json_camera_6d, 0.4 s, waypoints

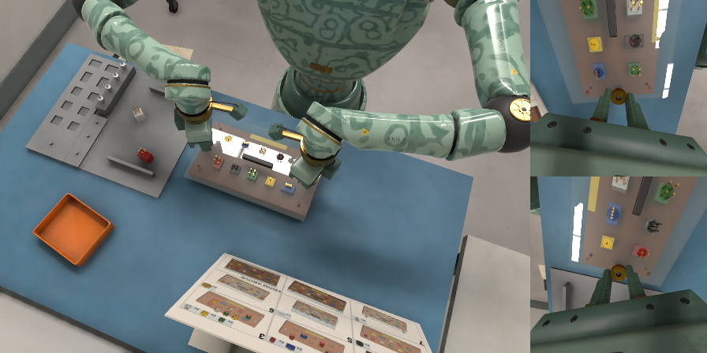R -132 -81 877, 1 39 92, 12 92 -38, 26. L 98 1 839, 1 39 92, 63 -72 30, 26. Base. Camera 1671, -1 -39 -92
{"right": {"position": [-0.132, -0.081, 0.877], "rotation": [0.993, -0.110, 0.040, 0.117, 0.916, -0.384], "gripper": 0.026}, "left": {"position": [0.098, 0.001, 0.839], "rotation": [-0.779, -0.577, 0.247, 0.627, -0.720, 0.297], "gripper": 0.026}, "base": [0.000, 0.000, 0.000]}

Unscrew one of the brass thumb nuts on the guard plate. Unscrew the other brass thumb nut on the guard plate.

{"right": {"position": [-0.132, -0.081, 0.878], "rotation": [0.527, -0.786, 0.324, 0.850, 0.484, -0.208], "gripper": 0.000}, "left": {"position": [0.100, 0.003, 0.840], "rotation": [-0.976, 0.205, -0.075, -0.218, -0.897, 0.384], "gripper": 0.000}, "base": [0.000, 0.000, 0.000]}
